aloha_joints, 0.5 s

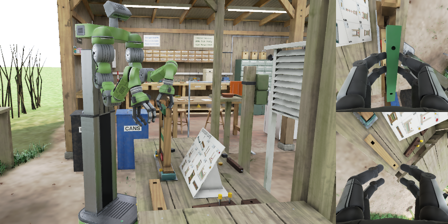R joints 35 -3 47 83 142 129 112, 511 -453 1078, 39 -10 -91, 90 -15 40, 36, tips 19 -26 146, 18 27 147, -18 27 147, -18 -27 147. L joints -35 11 76 21 134 142 -167, 460 -118 1091, -14 -9 -99, -85 -51 16, 18, tips 18 16 146, 18 -18 146, -18 -18 146, -18 16 145. Torso joints 839. Base. Camera 1106 -1625 1364, -37 91 -18, 92 38 1
[-0.616, 0.191, 1.320, 0.358, 2.331, 2.485, -2.907, 0.14, 0.018, 0.016, 0.146, 0.018, -0.018, 0.146, -0.018, -0.018, 0.146, -0.018, 0.016, 0.145, 0.605, -0.059, 0.815, 1.442, 2.472, 2.257, 1.952, 0.29, 0.019, -0.026, 0.146, 0.018, 0.027, 0.147, -0.018, 0.027, 0.147, -0.018, -0.027, 0.147, 0.839, 0.000, 0.000, 0.000]

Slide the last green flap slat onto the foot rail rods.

[-0.603, 0.216, 1.299, 0.347, 2.329, 2.473, -2.916, 0.02, 0.018, -0.009, 0.133, 0.018, 0.023, 0.120, -0.018, 0.020, 0.124, -0.018, -0.018, 0.127, 0.605, -0.060, 0.816, 1.443, 2.471, 2.258, 1.952, 0.28, 0.019, -0.025, 0.146, 0.018, 0.026, 0.147, -0.018, 0.026, 0.147, -0.018, -0.027, 0.147, 0.839, 0.000, 0.000, 0.000]
